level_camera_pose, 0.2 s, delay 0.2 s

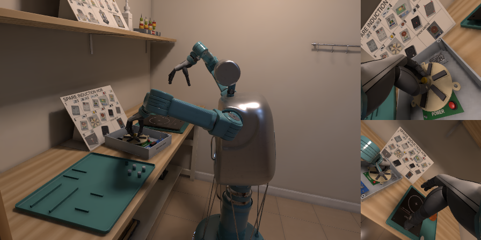R 7 200 1270, 0 100 0, -96 0 27, 96, tips 15 -12 123, 21 106 124, 4 106 125. L -222 466 1099, 1 100 0, 96 -1 -27, 23, tips 16 -28 124, 24 -65 125, 7 -66 125. Base. Camera 529, 2 32 95, 100 -6 0
R502550567500600500404500527096t500500500i500500500m500500500 L445617525501600500596499473023t500500500i500500500m500500500 B500500500

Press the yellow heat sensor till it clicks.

L444612525500600500596499473023
